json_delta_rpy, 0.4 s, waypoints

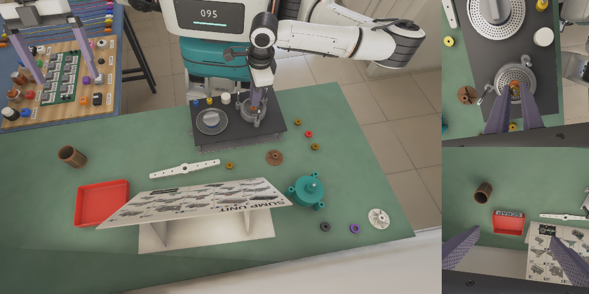R 418 -320 1125, 46 14 -88, -30 95 0, 128. L 277 166 943, 1 1 -100, -94 -34 -1, 17. Base. Camera 769 166 1572, -43 -11 -90, -18 98 -3

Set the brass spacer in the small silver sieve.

{"right": {"position": {"x": 0.1, "y": -0.3, "z": -0.2}}, "left": {"position": {"x": 0.9, "y": -2.7, "z": -6.6}, "rotation": {"roll": -0.6, "pitch": 0.3, "yaw": -0.4}, "grip": 0.00}, "base": {"forward": 0.1, "left": 0.0, "turn_left": 0.0}}
